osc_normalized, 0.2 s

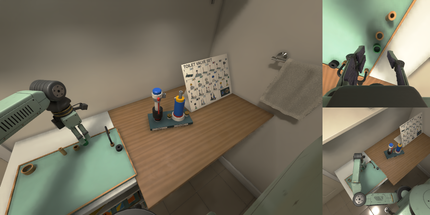R 724 91 874, 0 0 -100, 90 45 0, 57. Base. Camera 229 -44 1341, 65 -40 -64, -52 -85 0

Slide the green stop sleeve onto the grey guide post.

[0.003, 0.007, -0.010, 0.000, 0.000, 0.000, 0.05, 0.000, 0.000, 0.000]
